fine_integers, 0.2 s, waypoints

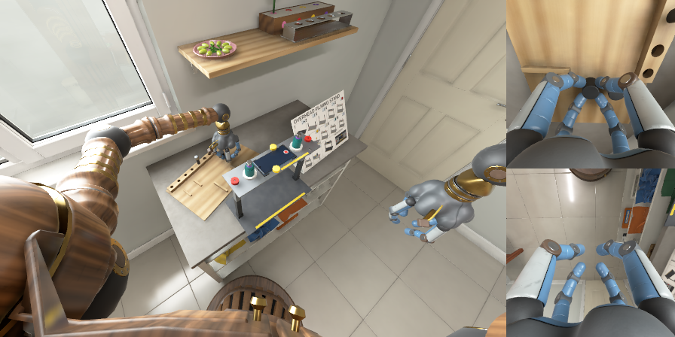R 426 -410 250, 0 0 -100, 100 2 0, 38, tips 0 -29 179, 28 0 179, 0 29 178, -28 0 179. L 743 293 41, 0 0 -100, -41 91 0, 31, tips 0 25 179, 26 0 178, 0 -25 179, -26 0 178. Base. Camera 110 14 806, 60 13 -79, 21 -98 0
42581,-40960,24955,21979,22421,13,3796,0,-2873,17903,2819,17,17853,1,2883,17837,-2813,12,17885,74336,29266,4067,-6584,30701,38,3080,0,2539,17889,2613,39,17809,-13,-2501,17859,-2552,9,17835,0,0,0

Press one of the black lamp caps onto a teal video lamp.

42600,-40949,24948,21982,22424,13,3808,0,-2895,17913,2875,19,17806,2,2832,17785,-2759,13,17842,74353,29239,4017,-6586,30705,33,1135,0,608,16504,-408,38,15820,-12,656,15724,511,9,15749,0,-3,-2
